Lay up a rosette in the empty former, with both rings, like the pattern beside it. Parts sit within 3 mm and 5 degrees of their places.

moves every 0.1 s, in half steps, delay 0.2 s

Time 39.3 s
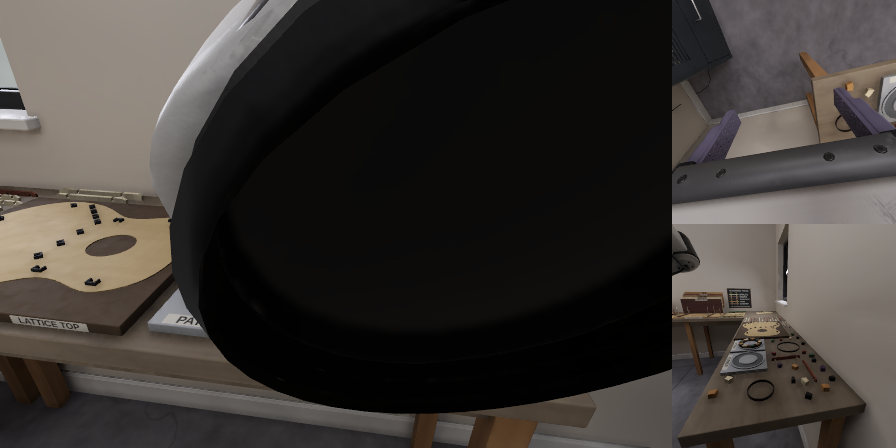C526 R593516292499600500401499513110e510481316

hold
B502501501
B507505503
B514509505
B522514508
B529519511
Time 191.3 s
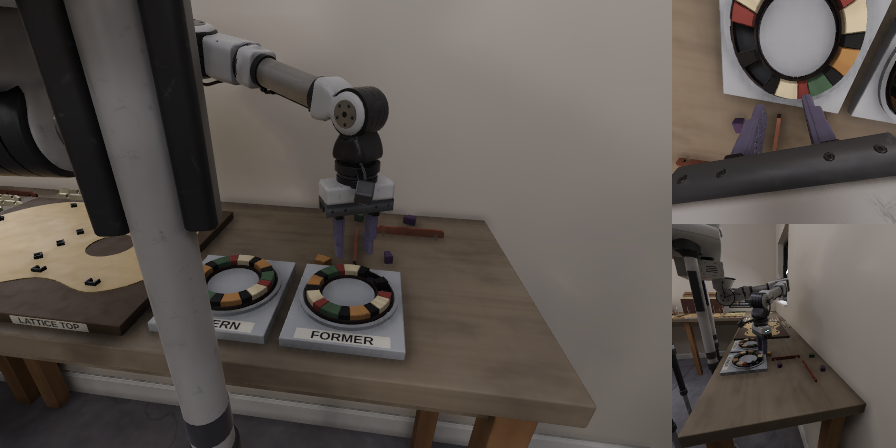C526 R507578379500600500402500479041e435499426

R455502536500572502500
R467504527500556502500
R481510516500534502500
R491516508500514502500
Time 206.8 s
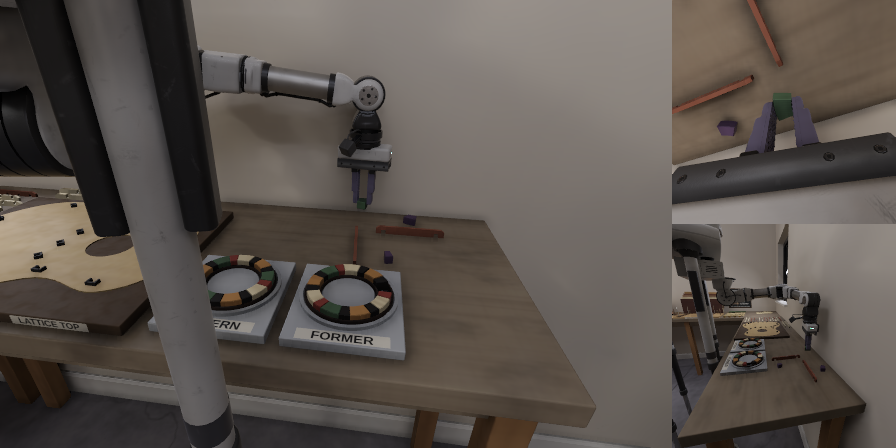C526 R516576431500600500404500527020e427507428

R508500374498486500500
R508502374498486500500
R506502374498484500500
R508500374500484500500
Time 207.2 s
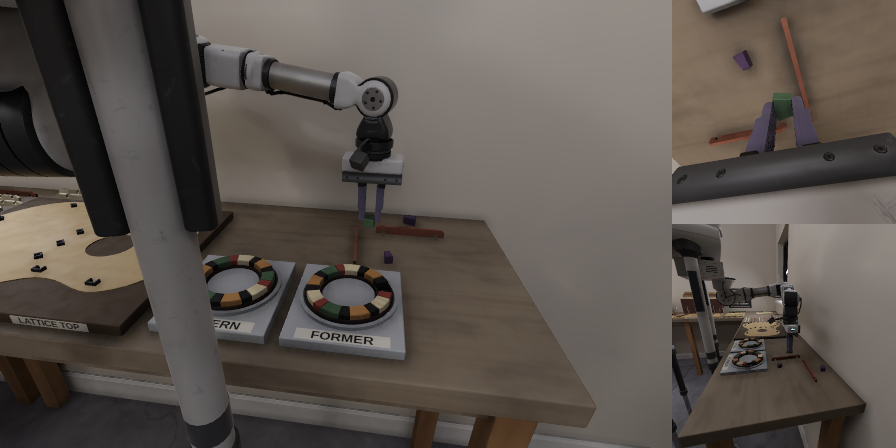C526 R518576405500600500401500516020e432504427

R509500378500484500500
R508500384498484500500e568504483
R506502403498488500500
R503506428498490500500
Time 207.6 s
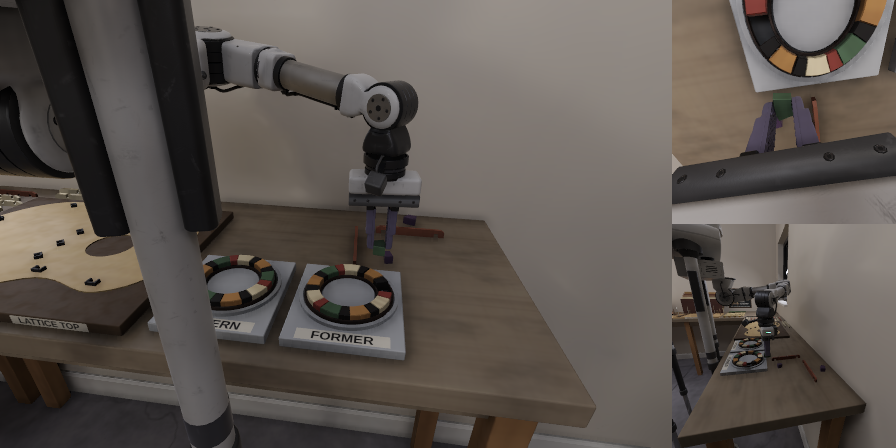C526 R520576378500600501400500504020e444502425

R501512459
R502518481500498500500
R501514494
hold
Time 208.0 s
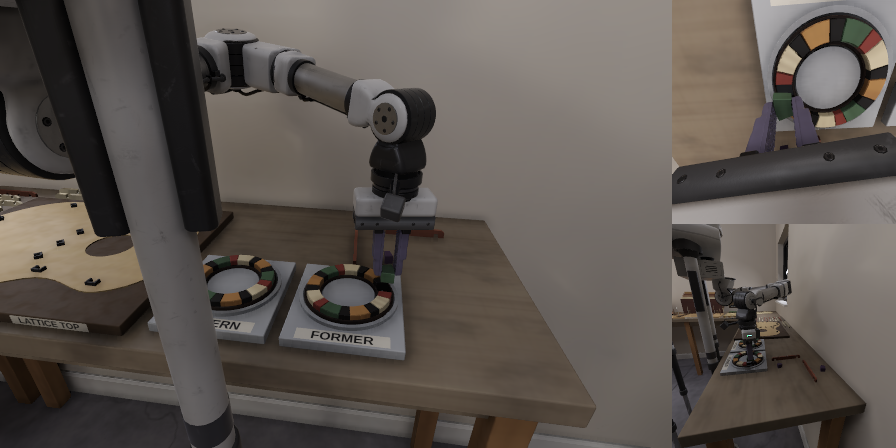C526 R521577362500600500400500496020e455503422

hold
hold
R501502504500498500500
hold
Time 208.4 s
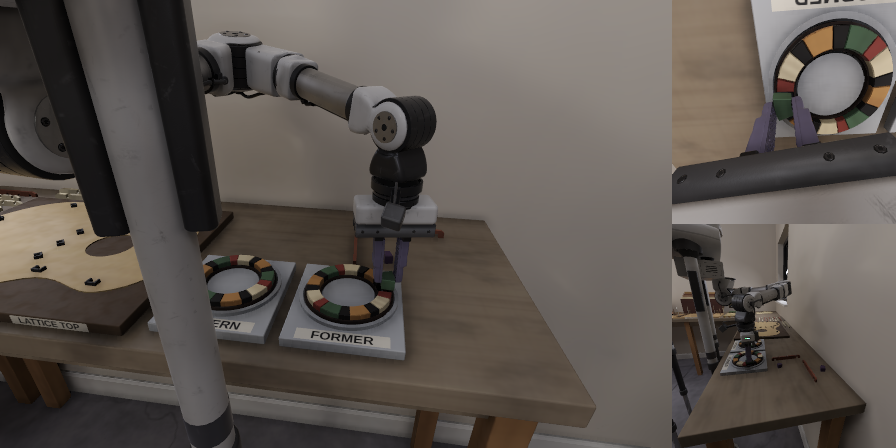C526 R521579361500600500400500496020e456504421

R500506502
R498508500
R498508500
R496506501
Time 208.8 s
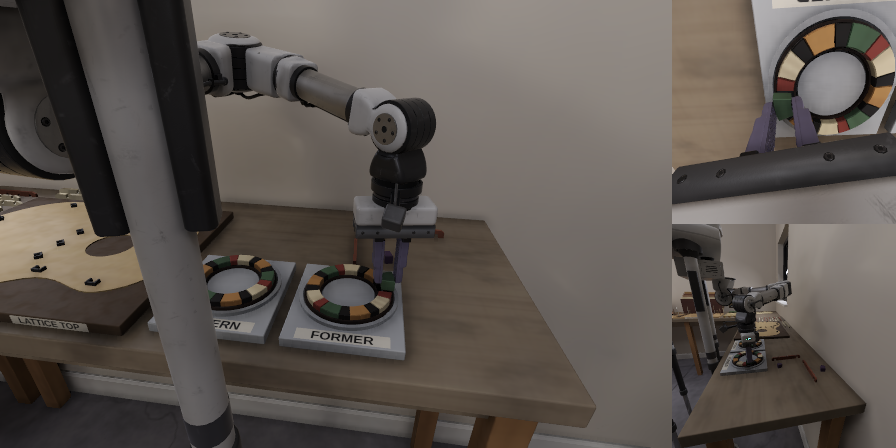C526 R521580362500600500400500495020e456504422

R496506501
R498506500
R498506500
R500506500
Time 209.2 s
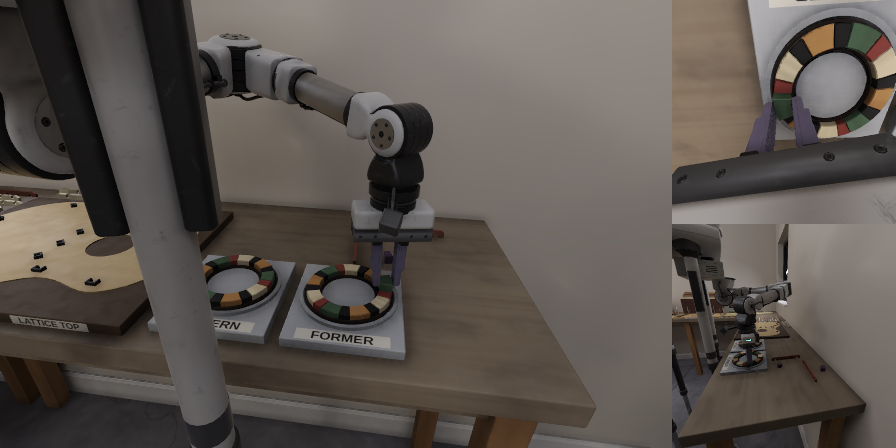C526 R520581362500600500400500496020e455505422

R500506500
R500506500
R500508500
R500508500
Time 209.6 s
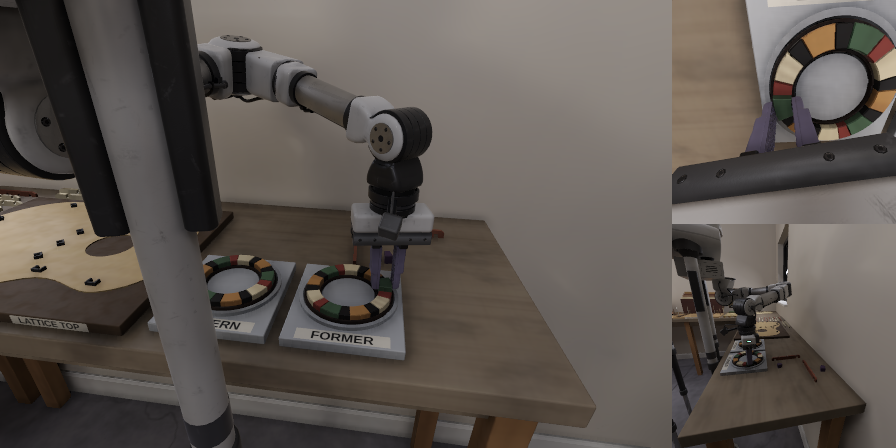C526 R520583362500600500400500495020e455505422

R500508500
R500506500
hold
R500502500
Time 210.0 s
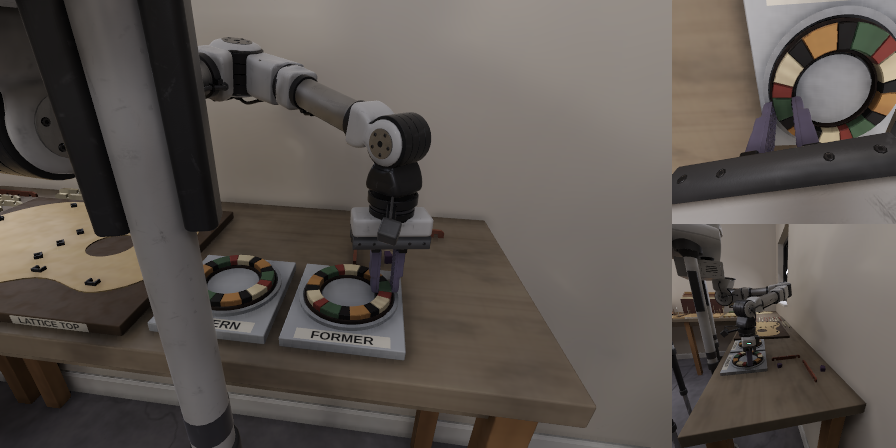C526 R520584362500600500400500496020e456506422

hold
hold
R500502500500498500510
R500502500500498500509
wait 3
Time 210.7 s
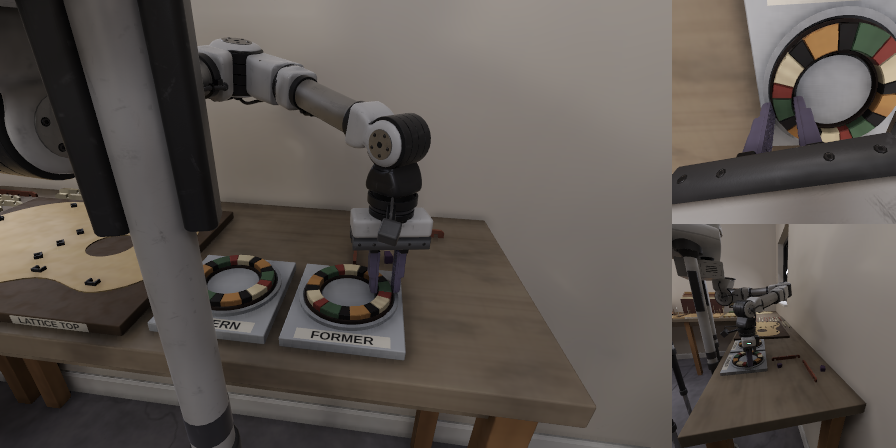C526 R520584362500600500400500495030e456506422

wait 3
R498482500
R494462499500500500540
R485434499500502500540
R473412498500502500540
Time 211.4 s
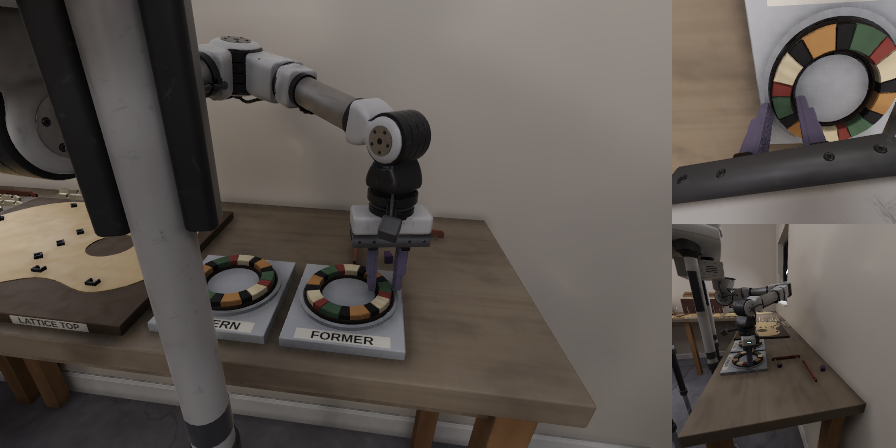C526 R520582362500600500400500495029e455506422

R462402496500500500540
R458408495500500500540
R467434497498500500538
R479462498
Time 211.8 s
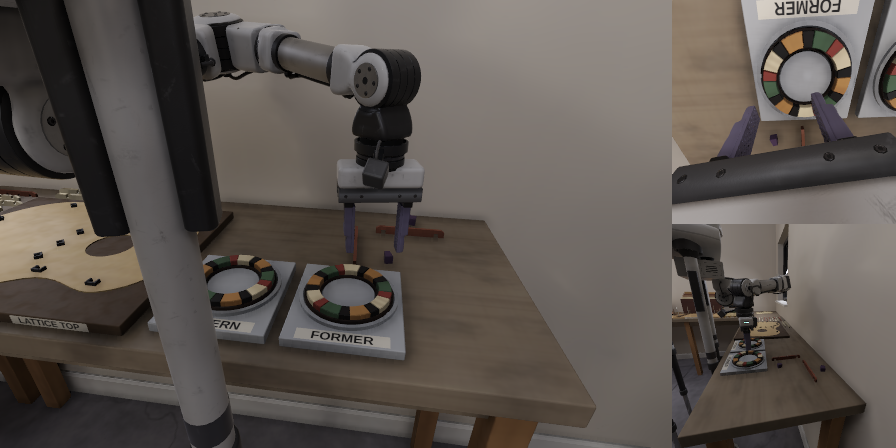C526 R514563362501600500400501495069e449496422

R491484498500500502500
hold
R500500500
hold
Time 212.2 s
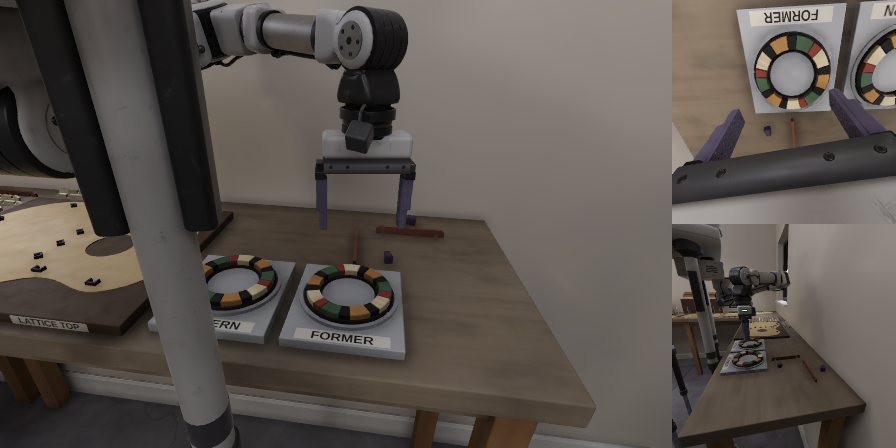C526 R510556361500600500400500495100e444492422

hold
hold
hold
hold
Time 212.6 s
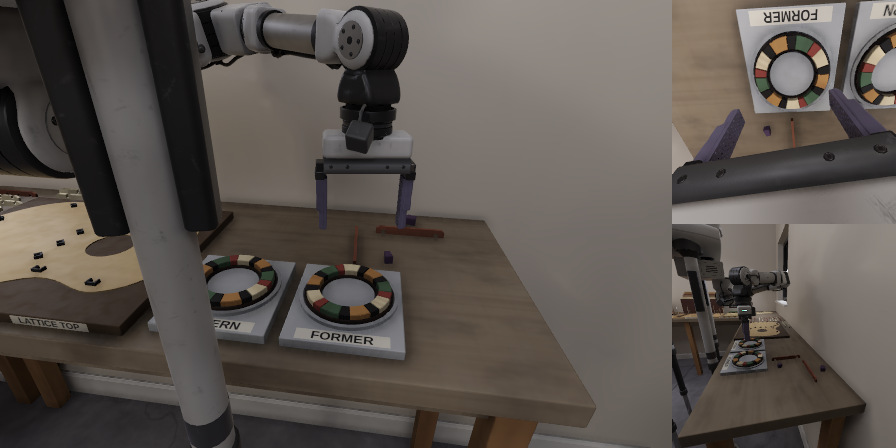C526 R510556361500600500400500495100e444492422

hold
hold
hold
hold
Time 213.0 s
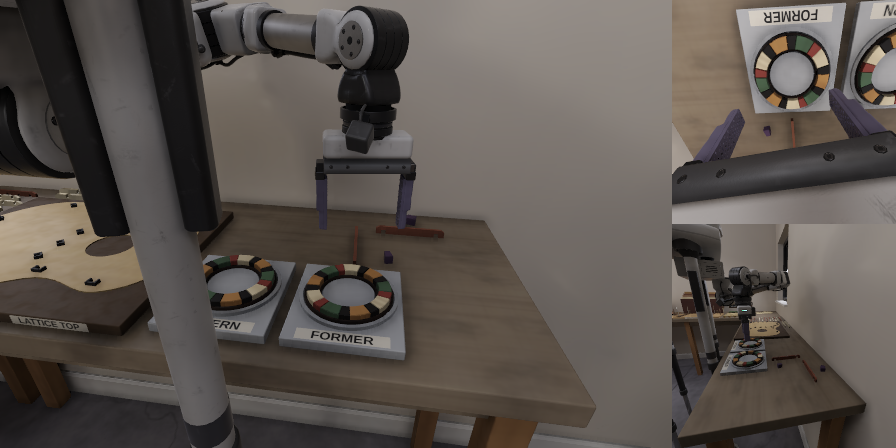C526 R510556361500600500400500495100e444492422

hold
hold
hold
hold
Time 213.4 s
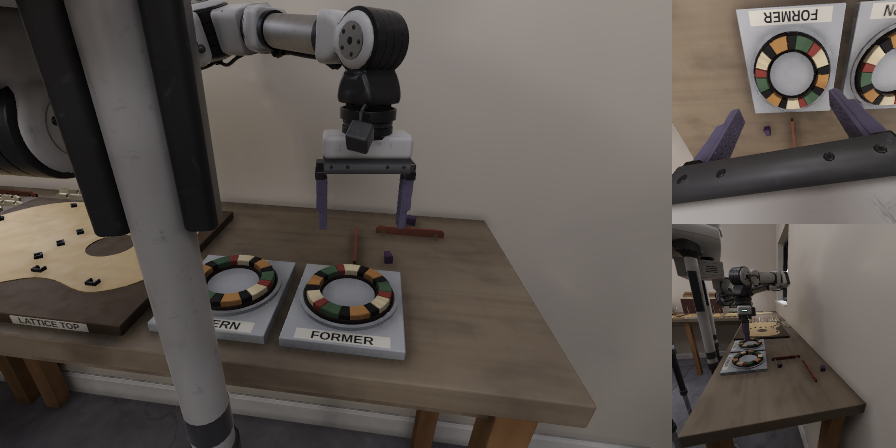C526 R510556361500600500400500495100e444492422

done
